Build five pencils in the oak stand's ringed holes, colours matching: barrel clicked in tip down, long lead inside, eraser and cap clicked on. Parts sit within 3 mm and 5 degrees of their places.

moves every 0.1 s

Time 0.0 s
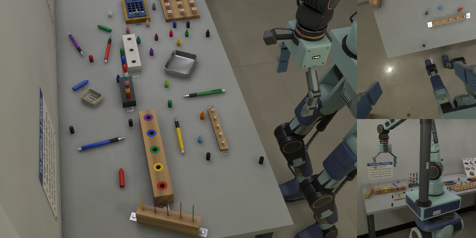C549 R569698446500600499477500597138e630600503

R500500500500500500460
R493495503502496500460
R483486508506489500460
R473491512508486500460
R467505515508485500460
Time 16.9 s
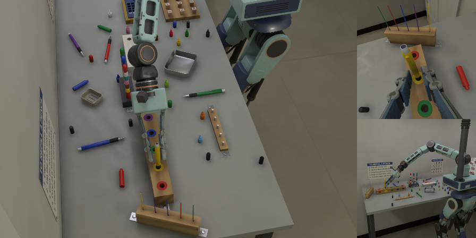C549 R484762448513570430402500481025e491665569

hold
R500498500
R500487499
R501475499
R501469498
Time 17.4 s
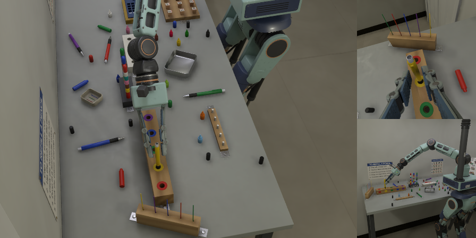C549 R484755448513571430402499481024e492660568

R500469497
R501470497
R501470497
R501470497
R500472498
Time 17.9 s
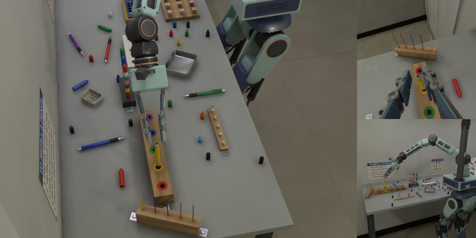C549 R485738446513571431402499481024e497649570

R500483499
hold
hold
R500501500500500500476
R500500500
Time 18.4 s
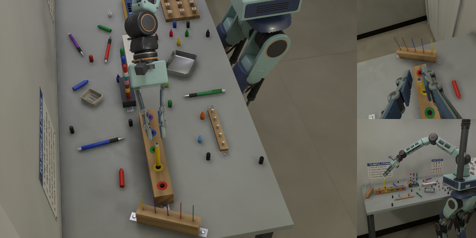C549 R485735446513571431402499481018e498647570

hold
hold
hold
hold
R500501500
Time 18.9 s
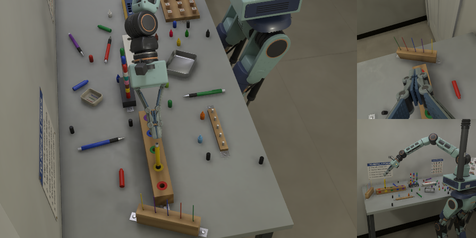C549 R485735446513571431402499481000e498647570

R500507500
R500514500
R500517500
R500517500
R500519500
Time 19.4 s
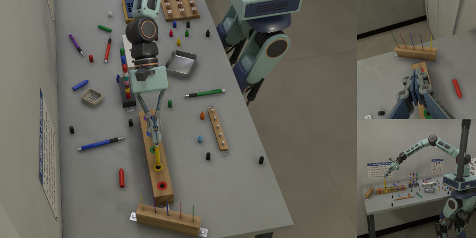C549 R485740446512570430402499482000e497650569

R500526500
R502526499
hold
hold
R504520497
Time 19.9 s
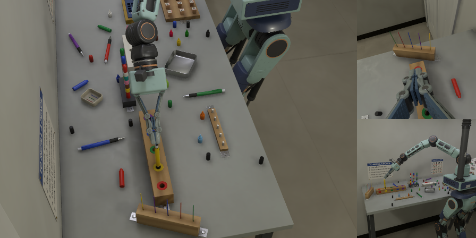C549 R484742447512569429402498482000e495652570

R504521497
R504523497
R504525497
hold
R505524496
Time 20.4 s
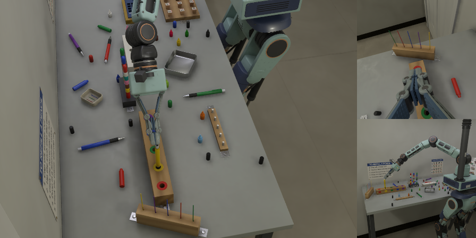C549 R484744447512569429402498482000e494653570

hold
hold
R505523495
R505526495
R505527495
hold
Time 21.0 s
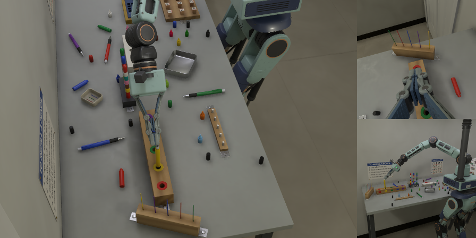C549 R483745447512568428402498482000e493654571

hold
hold
R508526494
R508528494
R508528494
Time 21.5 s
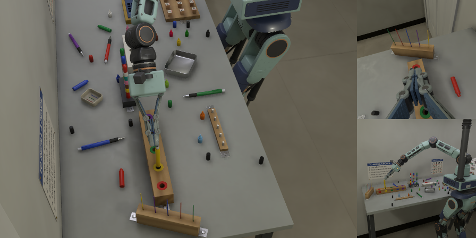C549 R483746448512568428402498482000e493655571

hold
hold
R510519489
R510519489
R510522489
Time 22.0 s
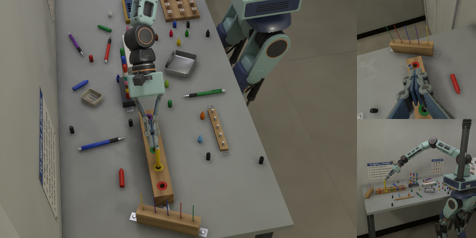C549 R482748449512569429402499482000e493656571

R510525489
R510526489
hold
hold
R510528489
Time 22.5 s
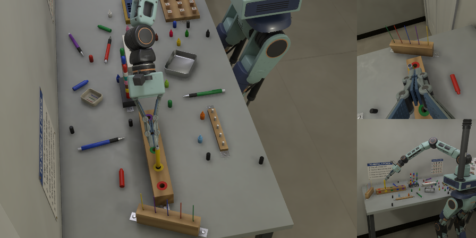C549 R482748449512569428402499482000e492657571

R510530489
R510531489
hold
hold
R508526495
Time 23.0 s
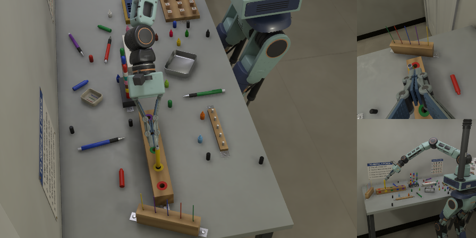C549 R482748449512568428402499482000e492657571

R505520501
R503511505
R501500507
R499491511
R498485513
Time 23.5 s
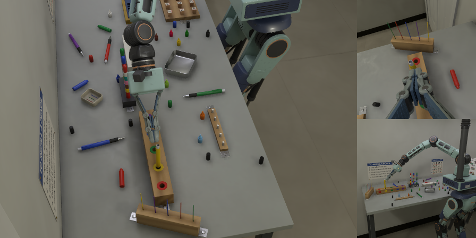C549 R482746453513571430402499481000e492653574

R498489510
hold
hold
hold
R495482508502499501500e509482503
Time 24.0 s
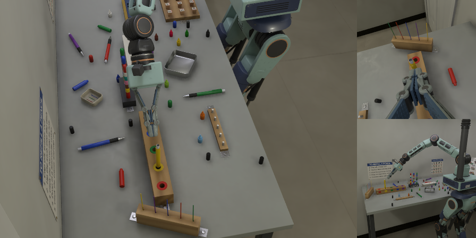C549 R482744455513571431402500481000e492650576

R489464518504498502500e515468509
R484460530505497503500e512466518
R478471538506497503526e506474523
R473480543506498502500
R472485547506498502500
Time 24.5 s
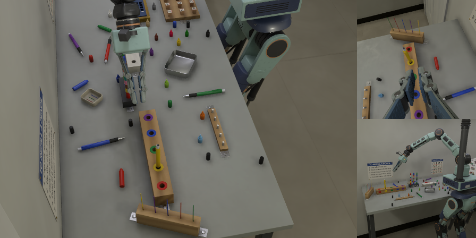C549 R471727474512578439403496477017e497634586

R472490548506497502500
R473494547506497502500
R472497548506497502500
R472498548506497502500
R471500547506497502500
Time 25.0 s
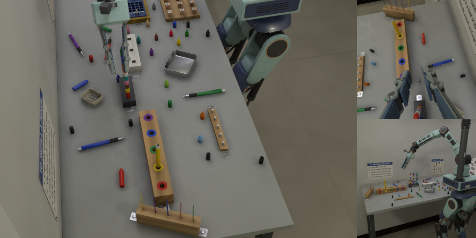C549 R456724501511585448404495472026e496629600

R471502548506498502500
R471505549506498502500
R472506548506497502500
R473507547506497502500
R472508548506497502500
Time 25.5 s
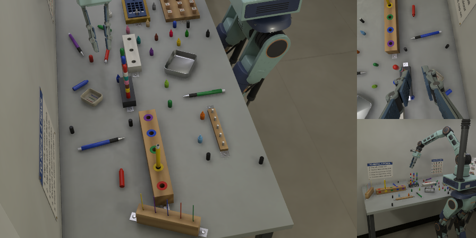C549 R440727527510590458406495466026e494629610

R473509546505497502500
R472511547506497502500
R472513548506498502500
R473514545506498502500
R473516546506497502500
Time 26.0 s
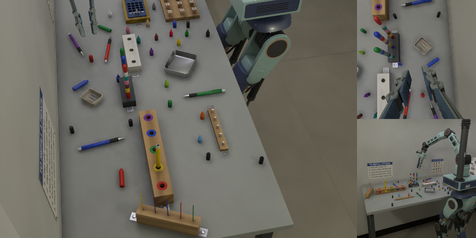C549 R426733553509594468408495461026e490633617

R474518545506497502500
R474520545506497502500
R474522544506497502500
R475525542505498502500
R476528541505498502500
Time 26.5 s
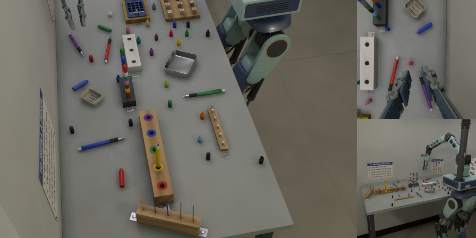C549 R412745578508597478410497456026e483643622

R477533539506497502500
R480537533506497502500
R484541527506497502500
R488540519505498502500
R493534510504499501500
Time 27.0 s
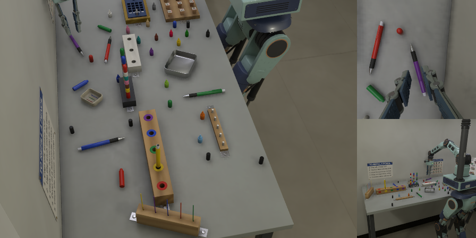C549 R403766593507599488413500451026e476659623

R498526503503499501500
R500514500
hold
hold
hold
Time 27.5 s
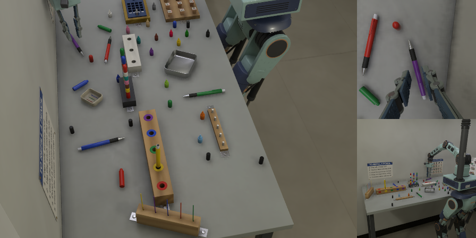C549 R403771594506599490413500451026e475663622

R500507501
R499515501
R499519501
R500517500
R500514500
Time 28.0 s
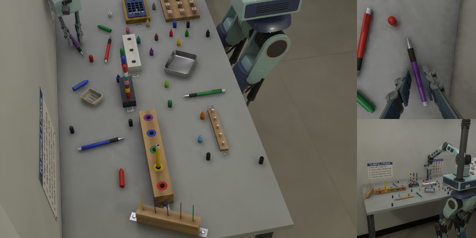C549 R403779594506599490413500451026e474668621

R500510500
R500505500
hold
R500501500500501500474
hold
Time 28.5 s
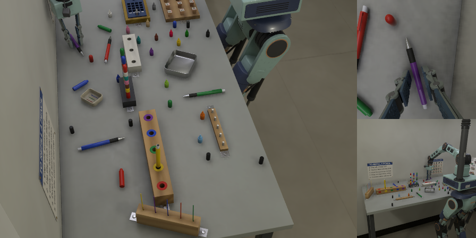C549 R402781594506599489413500451026e473670621

hold
hold
hold
hold
hold
hold
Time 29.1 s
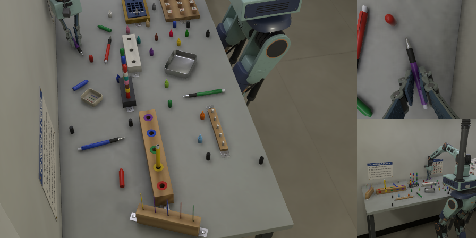C549 R403781594506599489413500451012e473670621

hold
hold
R500484499500498503500
R501468498499495506500
R504455496499493509500
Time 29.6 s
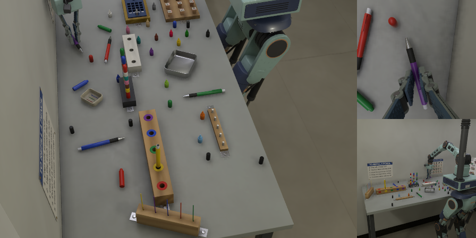C549 R403774594501599489414496448012e475662623

R507451491499491512500
R510450486499490513500
R513452483499490512500
R517456478500491512500
R519458475501491513500
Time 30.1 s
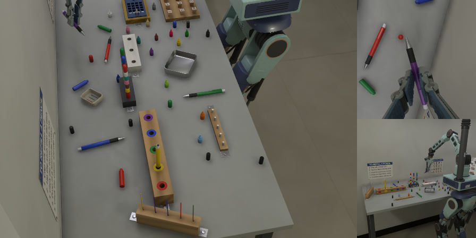C549 R409748586479597487428476435012e491632624

R522461472501490513500
R523464469501490513500
R525467467502491514500
R526471466503492513500
R528474465503492513500
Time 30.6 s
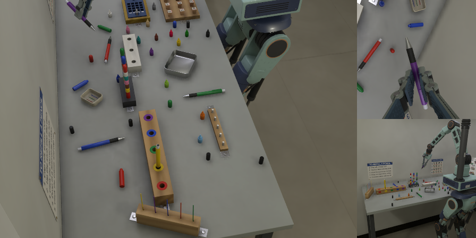C549 R422729568457589484450462423012e512613614

R528477465503492513500
R527480465504492513500
R526482465504493513500e538489470
R526486466504494512500e532493476
R526489467504494511500e527496480
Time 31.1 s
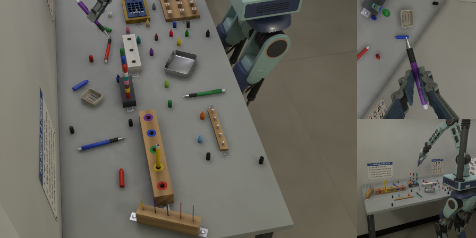C549 R437718549439577483471458414012e533605598

R526490465504494512500e522498484
R529491462505494513500
R531493459505494514500
R532496457505493515500
R533500457506493515500
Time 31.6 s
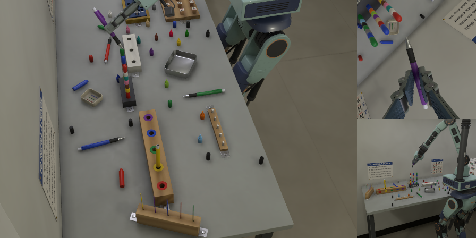C549 R453714528423562482492462408012e542606588

R532504459507495514500
R532509458507495514500
R531516460507495515500
R530521462507495515500
R527526465507496515500
